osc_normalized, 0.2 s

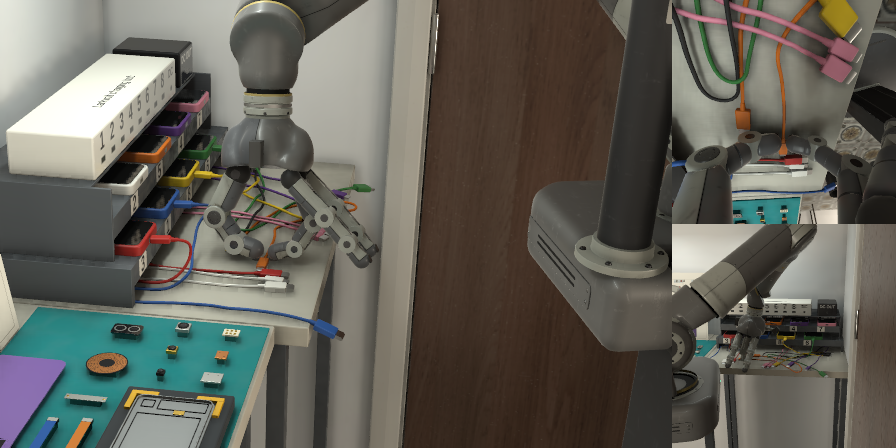R 252 472 857, -21 2 -98, -33 -94 5, 5, tips 0 -15 159, 30 125 157, 0 13 160, -30 125 157. Base. Camera -944 607 1415, 90 -17 -39, -17 -99 4

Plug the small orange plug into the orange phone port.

[0.000, 0.000, 0.000, 0.000, 0.000, 0.000, 0.95, 0.000, 0.000, 0.000, 0.000, 0.000, 0.000, 0.000, 0.000, 0.000, 0.000, 0.000, 0.000, 0.000, 0.000, 0.000]
